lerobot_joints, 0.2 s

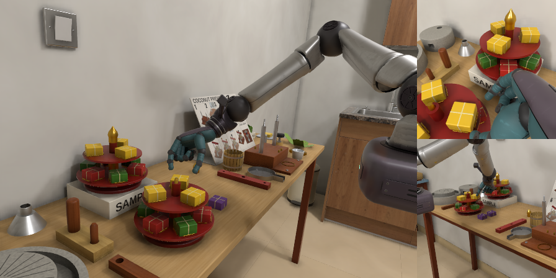R joints 42 67 52 99 18 14 -43, 566 140 129, -21 60 -77, 94 33 0, 34, tips 15 13 125, 15 80 125, 7 44 73, -10 40 64, -22 40 57. Torso joints 729. Base. Camera 136 725 395, 50 -83 -25, -84 -53 7
{"j1.pos": 41.5, "j2.pos": 67.1, "j3.pos": 51.8, "j4.pos": 99.2, "j5.pos": 17.9, "j6.pos": 13.7, "j7.pos": -43.1, "grip.pos": 35, "thumb_x.pos": 14.9, "thumb_y.pos": 12.8, "thumb_z.pos": 124.6, "index_x.pos": 15.1, "index_y.pos": 80.2, "index_z.pos": 125.4, "middle_x.pos": 6.5, "middle_y.pos": 43.6, "middle_z.pos": 73.0, "ring_x.pos": -9.8, "ring_y.pos": 40.5, "ring_z.pos": 63.5, "little_x.pos": -21.9, "little_y.pos": 40.1, "little_z.pos": 57.0, "t1.pos": 729.0, "forward.pos": 0.0, "left.pos": 0.0, "turn_left.pos": 0.0}

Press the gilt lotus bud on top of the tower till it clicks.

{"j1.pos": 45.6, "j2.pos": 67.5, "j3.pos": 49.9, "j4.pos": 96.9, "j5.pos": 18.5, "j6.pos": 12.4, "j7.pos": -42.2, "grip.pos": 35, "thumb_x.pos": 14.7, "thumb_y.pos": 13.0, "thumb_z.pos": 124.6, "index_x.pos": 15.1, "index_y.pos": 80.2, "index_z.pos": 125.4, "middle_x.pos": 6.5, "middle_y.pos": 43.3, "middle_z.pos": 74.6, "ring_x.pos": -9.8, "ring_y.pos": 40.4, "ring_z.pos": 64.8, "little_x.pos": -21.5, "little_y.pos": 39.7, "little_z.pos": 58.2, "t1.pos": 729.0, "forward.pos": -0.1, "left.pos": 0.1, "turn_left.pos": 0.0}
